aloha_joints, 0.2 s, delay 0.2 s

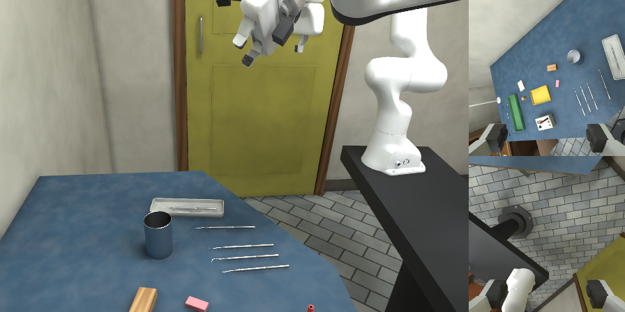R joints 81 -32 -51 120 -21 79 -184, 502 -203 391, 0 8 -100, 67 -74 -6, 80. L joints 53 1 -21 100 -40 65 -160, 639 118 447, 54 36 -76, -25 -80 -55, 80. Camera 702 790 600, -7 -87 -48, -100 6 4
[0.922, 0.017, -0.372, 1.753, -0.692, 1.142, -2.792, 1.00, 1.422, -0.555, -0.890, 2.088, -0.362, 1.383, -3.215, 1.00]

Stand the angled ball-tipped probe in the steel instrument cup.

[0.491, 0.371, 0.111, 1.606, -0.765, 1.017, -2.575, 1.00, 1.421, -0.557, -0.886, 2.090, -0.363, 1.383, -3.213, 1.00]
